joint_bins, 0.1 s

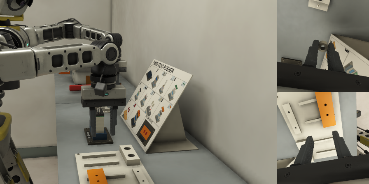R joints 110 92 -106 120 -89 93 -62, 322 -404 143, 0 0 -100, -100 1 0, 40. L joints 101 40 -103 100 -83 83 -32, 456 171 136, 0 0 -100, 100 0 0, 19. Torso joints 433. Base. Camera 193 -1206 436, 26 94 -22, 97 -26 3

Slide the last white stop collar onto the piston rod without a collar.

128 128 128 128 128 128 128 93 129 116 132 131 130 129 143 36 128 128 128 128
